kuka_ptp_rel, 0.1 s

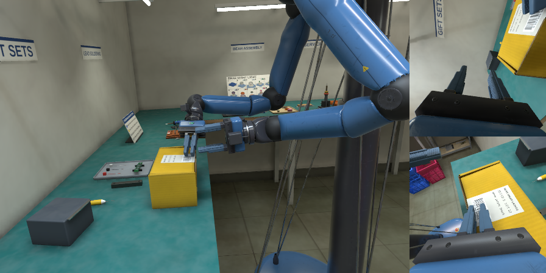R joints -28 11 87 48 -81 107, 419 156 131, -14 76 -64, 98 19 0, 13. L joints -32 -49 125 86 55 14, 323 277 217, 92 38 -9, -8 -4 -100, 50. Torso joints 753. Base. Camera 30 997 449, 35 -90 -28, -94 -35 -6

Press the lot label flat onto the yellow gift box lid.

R: PTP_REL {A1 0.34, A2 -0.11, A3 0.03, A4 0.25, A5 -0.10, A6 -0.54}
R: GRIP(8.9)
L: PTP_REL {A1 0.10, A2 -0.08, A3 0.02, A4 -0.09, A5 -0.09, A6 0.13}
